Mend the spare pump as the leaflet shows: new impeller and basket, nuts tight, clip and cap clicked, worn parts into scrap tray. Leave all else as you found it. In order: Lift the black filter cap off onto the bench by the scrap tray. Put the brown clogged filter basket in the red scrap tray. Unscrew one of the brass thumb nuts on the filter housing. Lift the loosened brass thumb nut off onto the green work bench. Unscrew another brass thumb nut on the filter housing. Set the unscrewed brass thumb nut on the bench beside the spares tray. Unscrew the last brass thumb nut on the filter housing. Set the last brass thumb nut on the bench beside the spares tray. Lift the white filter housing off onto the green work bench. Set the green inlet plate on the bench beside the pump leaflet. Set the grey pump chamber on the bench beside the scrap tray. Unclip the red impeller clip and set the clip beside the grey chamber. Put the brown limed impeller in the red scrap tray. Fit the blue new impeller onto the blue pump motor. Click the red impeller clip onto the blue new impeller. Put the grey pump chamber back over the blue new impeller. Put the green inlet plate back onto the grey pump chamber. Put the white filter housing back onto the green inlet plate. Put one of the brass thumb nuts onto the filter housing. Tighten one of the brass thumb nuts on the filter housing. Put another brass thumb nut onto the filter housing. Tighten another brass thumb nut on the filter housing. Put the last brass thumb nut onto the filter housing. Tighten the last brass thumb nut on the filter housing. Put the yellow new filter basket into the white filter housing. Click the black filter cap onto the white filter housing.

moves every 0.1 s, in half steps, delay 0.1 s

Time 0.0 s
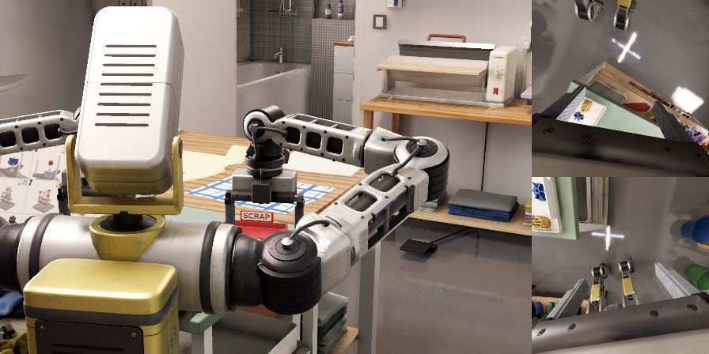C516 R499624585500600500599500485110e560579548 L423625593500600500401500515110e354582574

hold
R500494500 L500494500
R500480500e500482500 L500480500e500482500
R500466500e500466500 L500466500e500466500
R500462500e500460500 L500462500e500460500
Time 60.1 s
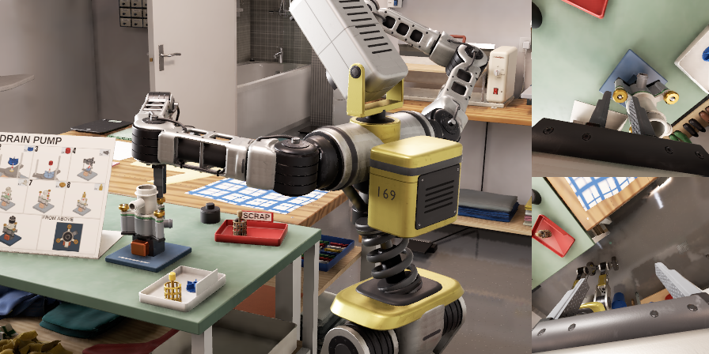C516 R564587762500600500574500567110e626565743 L437639704498600495484495401031e444588634

L499500497498616495500e499494497
L499500497498616495500
L498508499498602495500
L498526499497580496500
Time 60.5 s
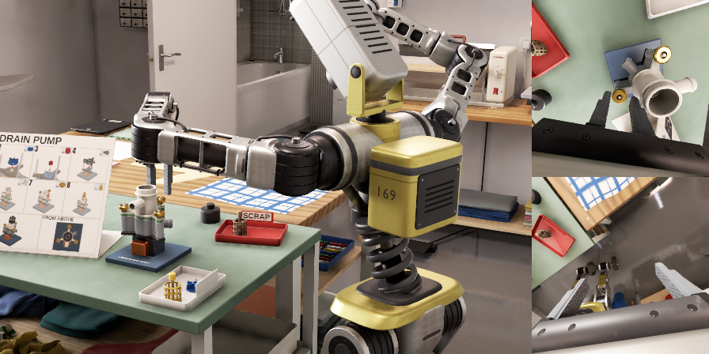C516 R564587762500600500574500567110e626565743 L436639704498600496414496449031e443588634

L500528500498550499500
L500514500500522500500
hold
hold
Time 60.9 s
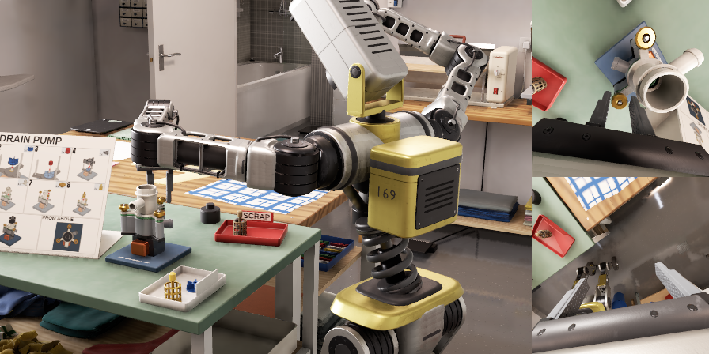C516 R564587762500600500574500567110e626565743 L436643703498600496402497478031e443590634

hold
L500500500500500500469
hold
hold
hold
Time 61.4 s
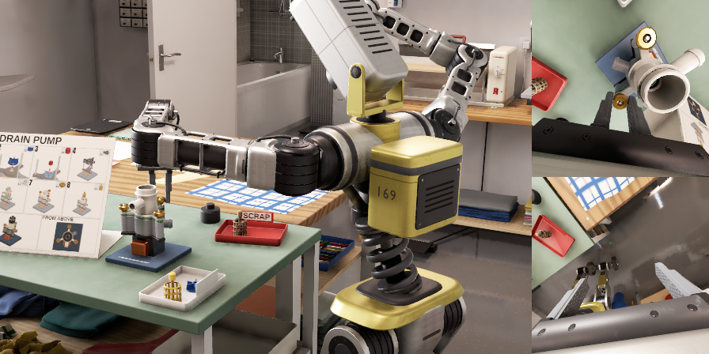C516 R565587762500600500574500567110e626565743 L437643704498600496402497478023e443590634

L498500499499476502500
L498500499501434503500
L496500498502406505500
L496500498501400507500
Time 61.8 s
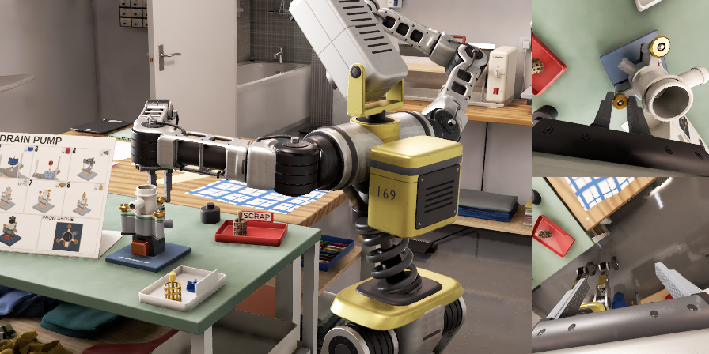C516 R564587762500600500574500567110e626565743 L437643704499600496414497449023e443591634

L496500498501398507500
L496500498501396507500
L496500498500398509500
L496500498498398508500
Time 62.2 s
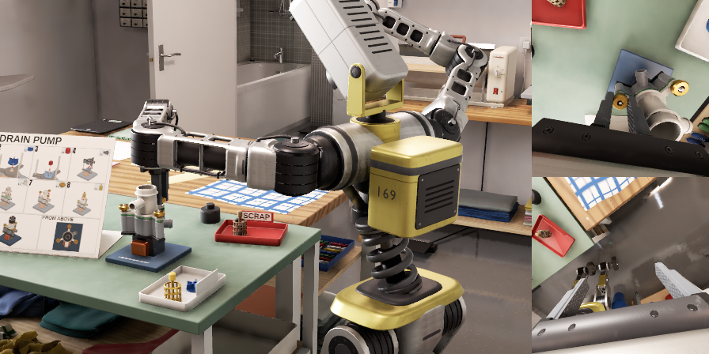C516 R565587762500600500574500567110e626565743 L437643704499600497465497406023e443591633

L496500498499398506500e502490505
L496500498499396506500
L497500496499396506500
L497500496499398506500
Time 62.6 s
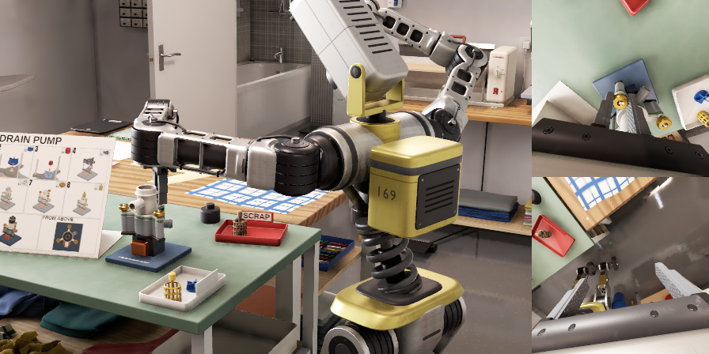C516 R565587762500600500574500567110e626565743 L437643704499600496549498413023e443590634

L497500496499398506500
L497500496502398505500
L497500496502420505500
L497500496500460504500
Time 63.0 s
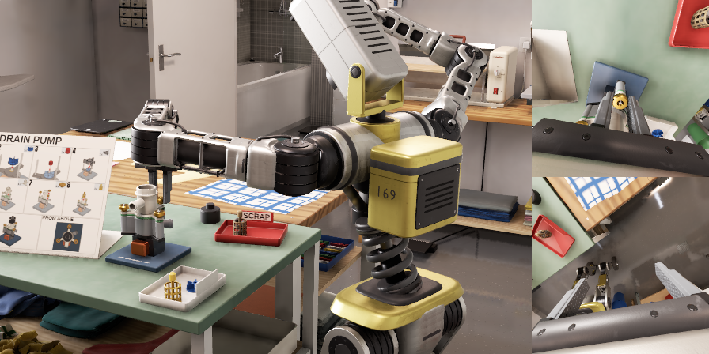C516 R564587763500600500574500567110e626565743 L437643704499600496595500469023e443590634

L497500496499490502510
L497500496499500502508
hold
L500500500499500502500
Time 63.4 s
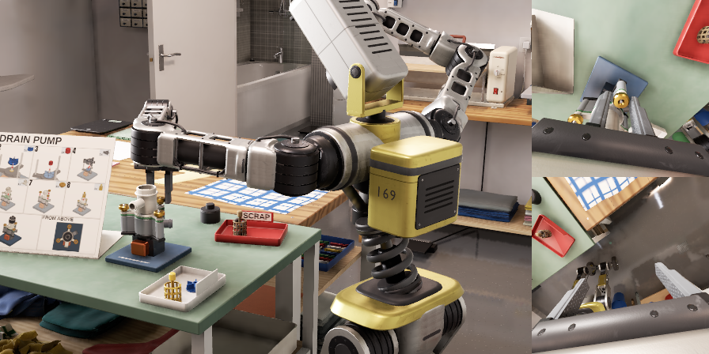C516 R564587762500600500574500567110e626565743 L436643703499600496598501479031e443590634

L500500500500524500500
L500500500499566497500
L500500500497594496500
L502500501497602496500
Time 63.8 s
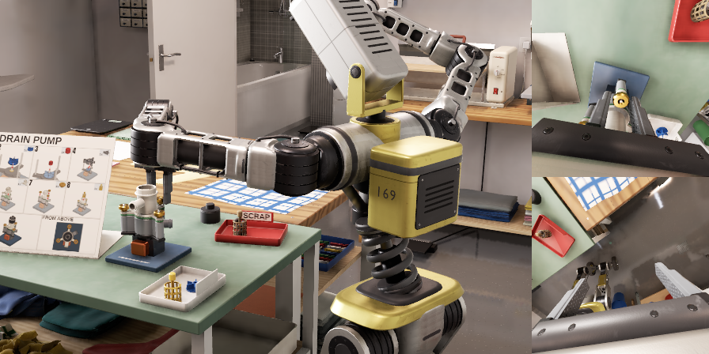C516 R564587762500600500574500567110e626565743 L436643703498600496586500449031e443590633

L500500500497580496500
L500500500499538497500
hold
hold
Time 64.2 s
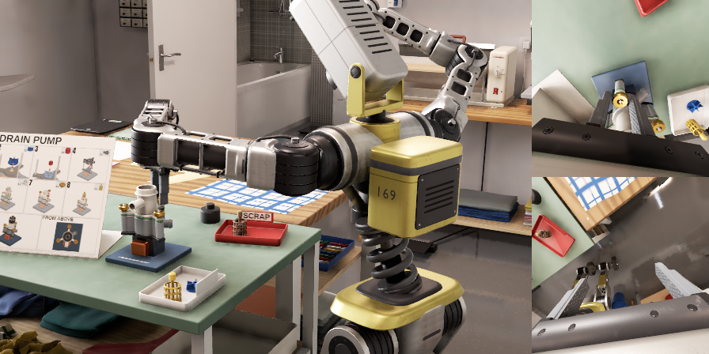C516 R564587762500600500574500567110e626565743 L436643703498600496554498416031e443590634

hold
L500500500500500500469
hold
hold
hold
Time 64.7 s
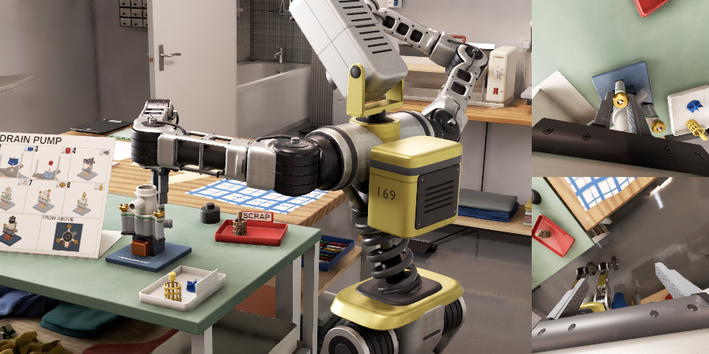C516 R564587762500600500574500567110e626565743 L436643704498600496554498416023e443590634

L498500499500476500500
L498500499501434503500
L498500499502406505500
L498500499502398505500e500492496
